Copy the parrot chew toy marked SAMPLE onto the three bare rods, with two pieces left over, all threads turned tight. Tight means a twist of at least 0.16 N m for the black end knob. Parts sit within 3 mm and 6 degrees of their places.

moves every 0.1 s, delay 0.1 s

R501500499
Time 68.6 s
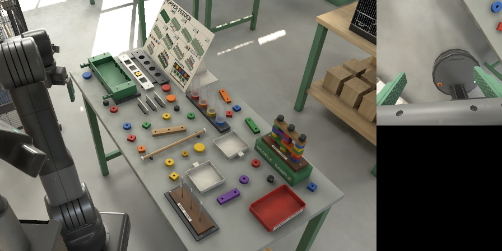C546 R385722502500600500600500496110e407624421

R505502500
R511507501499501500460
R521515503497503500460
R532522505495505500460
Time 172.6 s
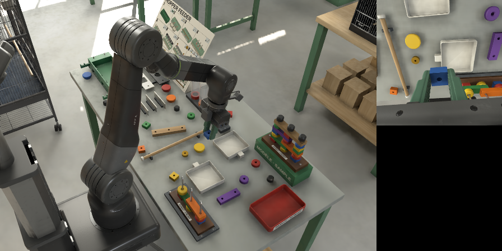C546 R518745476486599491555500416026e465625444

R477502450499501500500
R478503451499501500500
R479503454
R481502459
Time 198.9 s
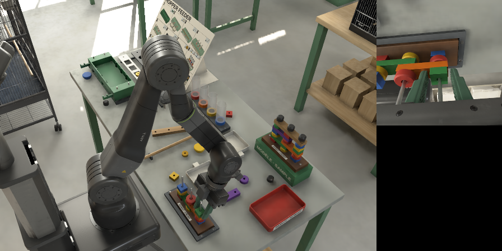C546 R512767416471594482553500415036e486631433

hold
R502491502
R505483504
R511480510
R518483518500501500506
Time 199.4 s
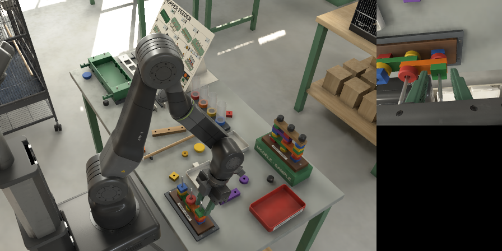C546 R515761418471594482553500415036e482629433

R526494527
R532506533500501500500
R535512536
R534513535500501500500
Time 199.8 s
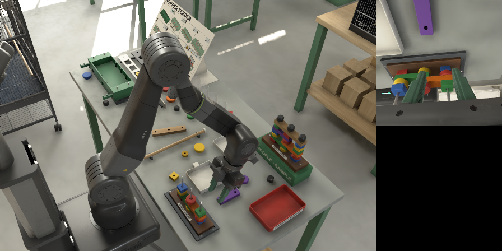C546 R526761430471594482552500415042e486631437

R528518529
R521522522501501500500
R511520512
R503515504
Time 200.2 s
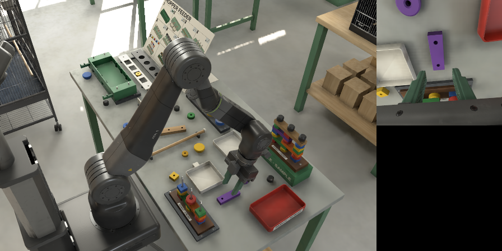C546 R538770442470594482551500414042e499640446

R500507500
hold
hold
R499500500
R499501500
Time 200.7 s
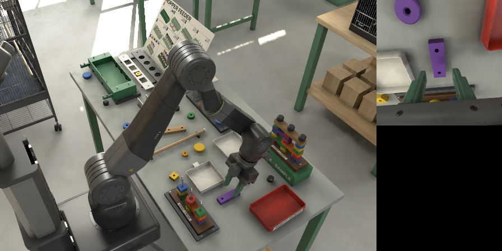C546 R539773442470594483551501414042e502643447

R498506500
R498512500
R498516500
R498518500
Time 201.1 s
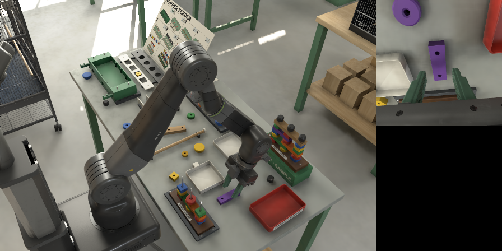C546 R538776442470594483551501414042e504644448

R499516500
R499511500
R499505500
hold
